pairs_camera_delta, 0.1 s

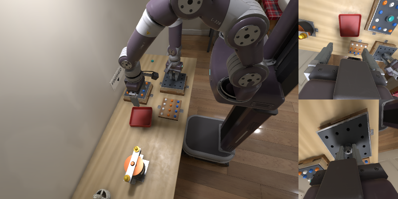R 164 -147 977, 12 59 80, 91 26 -33, 26. L -46 -19 713, 12 58 80, 27 -80 54, 94. Base. Camera 800, -12 -58 -80

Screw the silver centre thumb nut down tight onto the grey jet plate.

R: position x=+0 y=+1 z=+0 rotation rx=+3.3 ry=+15.8 rz=+21.6 grip=+12 | L: position x=+0 y=+0 z=+0 | base forward=+0 left=+0 turn_left=+0.0
